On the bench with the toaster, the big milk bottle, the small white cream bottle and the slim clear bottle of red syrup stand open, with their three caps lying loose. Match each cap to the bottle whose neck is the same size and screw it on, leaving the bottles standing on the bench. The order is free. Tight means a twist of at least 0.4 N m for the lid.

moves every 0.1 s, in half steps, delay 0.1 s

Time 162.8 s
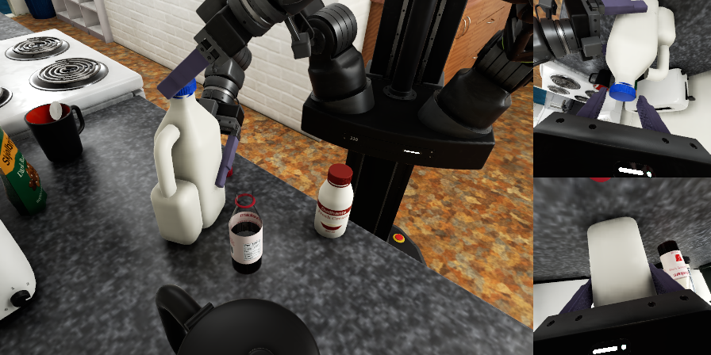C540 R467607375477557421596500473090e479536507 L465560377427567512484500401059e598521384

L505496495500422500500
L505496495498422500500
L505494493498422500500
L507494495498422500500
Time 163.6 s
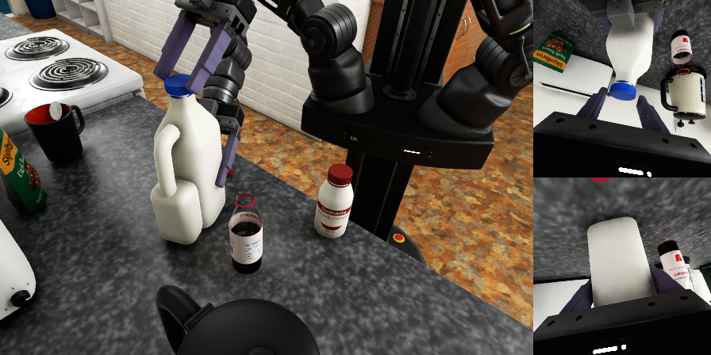C540 R467607375477557421596500472090e478536507 L466559374459568439584501445059e578514423

L507500505498462500479
L508500503498482500500
hold
hold
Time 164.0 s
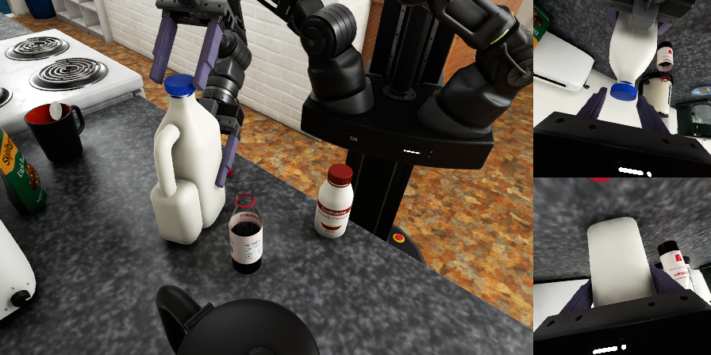C540 R467607375477557421596500472090e479536507 L467559374479567429596500471055e564530428

hold
L504500503
L504500503500502500492
L502500502500512500500
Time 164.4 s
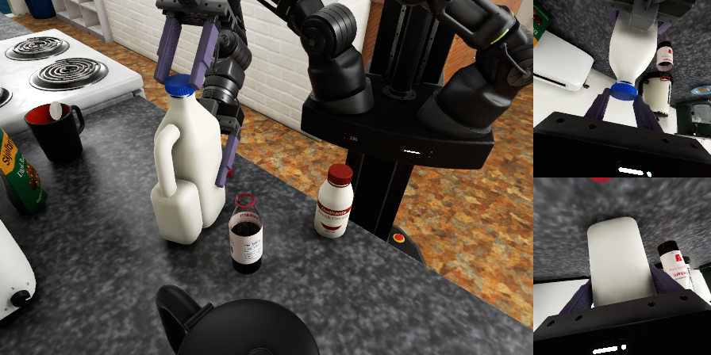C540 R467607375477557421596500472090e479536507 L467559374479567429596500471045e564530429

L502500500500526500500
L500500502500542500500
L500500502500550500500
L502502502500554500500e573442454
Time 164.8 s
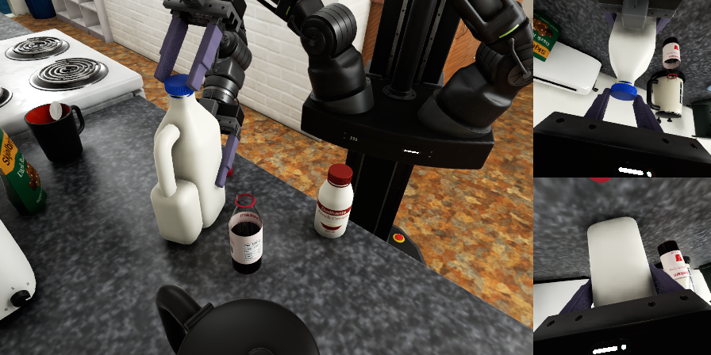C540 R467607375477557421596500472090e478536507 L466559374469567432591500458045e574518426

L501502504500554500500
L501502504500554498500
L499502504500554498500
L499502504500554498500
